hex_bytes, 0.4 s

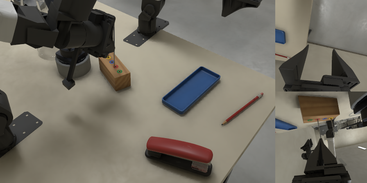R -70 435 603, 50 46 73, -81 -3 58, 1. L 282 427 807, 2 100 2, 60 -3 80, 75. Camera 555, 0 70 72, 100 0 0

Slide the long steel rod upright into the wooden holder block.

7CE7F58207DF7C6784FFF800801800800800800000
